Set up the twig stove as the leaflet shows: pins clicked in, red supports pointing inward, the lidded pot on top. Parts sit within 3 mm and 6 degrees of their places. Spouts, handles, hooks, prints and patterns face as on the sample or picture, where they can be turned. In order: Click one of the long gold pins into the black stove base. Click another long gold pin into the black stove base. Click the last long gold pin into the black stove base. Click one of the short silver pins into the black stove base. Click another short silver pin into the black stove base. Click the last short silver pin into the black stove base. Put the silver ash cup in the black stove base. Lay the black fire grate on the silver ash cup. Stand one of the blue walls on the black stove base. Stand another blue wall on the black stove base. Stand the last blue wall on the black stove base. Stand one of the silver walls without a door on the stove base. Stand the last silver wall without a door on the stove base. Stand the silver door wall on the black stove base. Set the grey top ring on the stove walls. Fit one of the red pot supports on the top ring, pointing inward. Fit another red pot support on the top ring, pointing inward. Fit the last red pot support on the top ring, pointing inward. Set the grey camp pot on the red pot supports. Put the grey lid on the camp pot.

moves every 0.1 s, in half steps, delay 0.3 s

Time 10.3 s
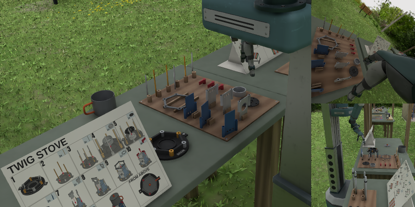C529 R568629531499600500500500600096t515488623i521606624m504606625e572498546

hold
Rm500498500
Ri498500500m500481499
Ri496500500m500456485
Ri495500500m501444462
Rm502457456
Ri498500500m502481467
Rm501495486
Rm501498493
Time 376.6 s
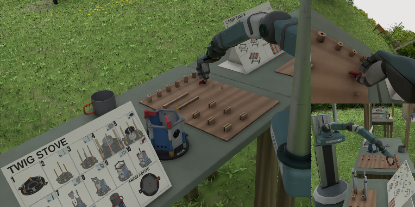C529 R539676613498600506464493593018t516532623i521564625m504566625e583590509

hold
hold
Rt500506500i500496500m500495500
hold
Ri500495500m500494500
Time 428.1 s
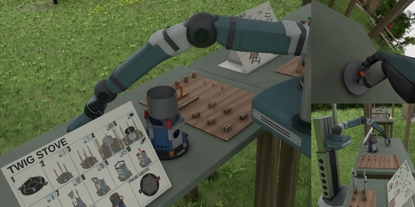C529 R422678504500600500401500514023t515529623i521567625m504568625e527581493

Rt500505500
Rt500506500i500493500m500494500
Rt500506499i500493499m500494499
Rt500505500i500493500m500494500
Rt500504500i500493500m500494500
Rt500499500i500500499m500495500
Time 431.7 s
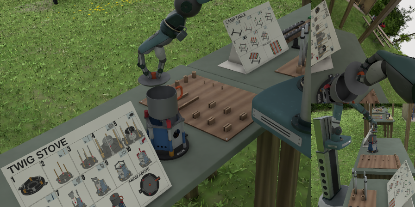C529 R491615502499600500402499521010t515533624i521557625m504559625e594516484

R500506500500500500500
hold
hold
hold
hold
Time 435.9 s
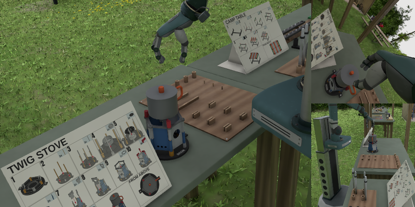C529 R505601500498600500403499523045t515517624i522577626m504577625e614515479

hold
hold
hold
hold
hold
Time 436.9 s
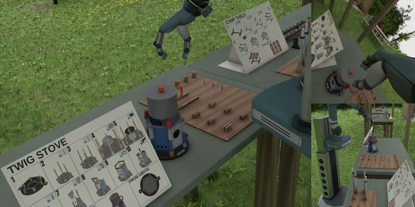C529 R506599500499600500403499523045t515517624i522577626m504577625e616515479

done
